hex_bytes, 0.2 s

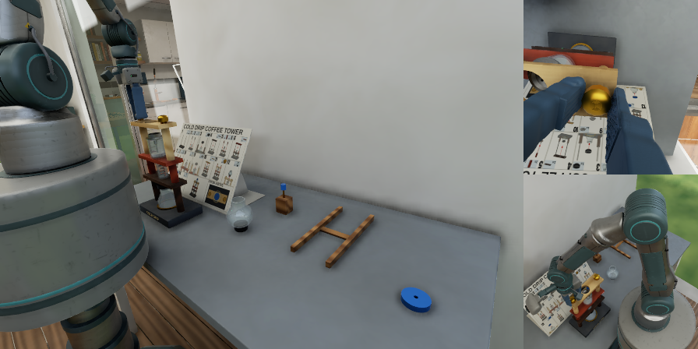R -420 88 907, 0 100 0, -58 0 82, 29. Base. Camera 423, -3 34 94, 100 7 0

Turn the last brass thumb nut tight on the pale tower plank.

7B67E88077FD808D82C63800800800
